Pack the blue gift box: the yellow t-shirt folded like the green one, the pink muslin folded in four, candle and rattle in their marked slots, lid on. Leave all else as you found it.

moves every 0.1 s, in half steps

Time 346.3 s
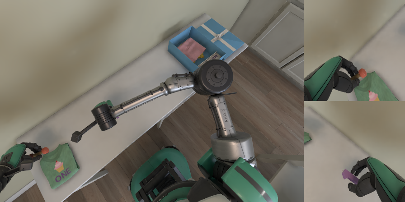C570 R450648284513598483438521575026t515527624i524568625m506569625r490543556l478542551e541587302 L383648248503600494548493412007t516463623i523442625m506441624r490457556l478458551e404612147

R464488480497512497500 L537486483496496499500
R476492485497508497500e467490483 L526490488498496499500t500492498i499504499m500503499
R488494493498504499500 L513494495
hold
hold
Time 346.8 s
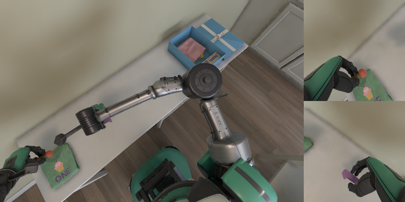C570 R445646280514597480443524578026t515527624i524568625m506569625r490543556l478542551e533585299 L389646245505600493550491414007t515463624i523442625m506441625r490457556l478458551e405612145

hold
hold
Rt501507498
hold
R500500502
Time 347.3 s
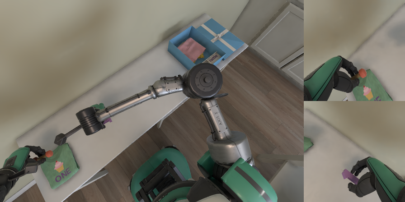C570 R445646280514597480443524578026t515527624i524568625m506569625r490543556l478542551e534585299 L389646246505600492550491414007t515463624i523442625m506441625r490457556l478458551e405612145

hold
hold
hold
B500498500
B499494500
B499488500
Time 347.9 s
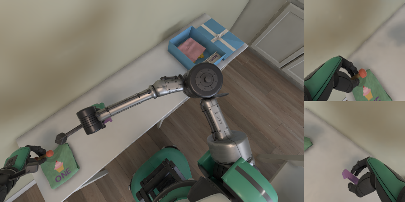C570 R446647281514597480443524578026t515527624i524568625m506569625r490543556l478542551e534585299 L390647246505600492550491414007t515463624i523442625m506441625r490457556l478458551e405612146

B498481500
B498475500
B497468500
B497463499
B496457499
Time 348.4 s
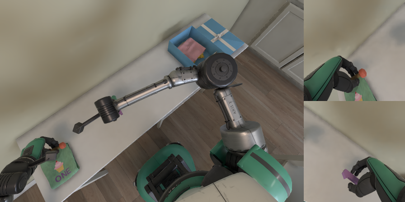C570 R458647290514597480443524579026t515527624i524568625m506569625r490543556l478542551e545585307 L402646255505600492550491414007t515463624i523442625m506441625r490457556l478458551e416612153

B496452500
B495446500
B495442500
B494439499
B494435500
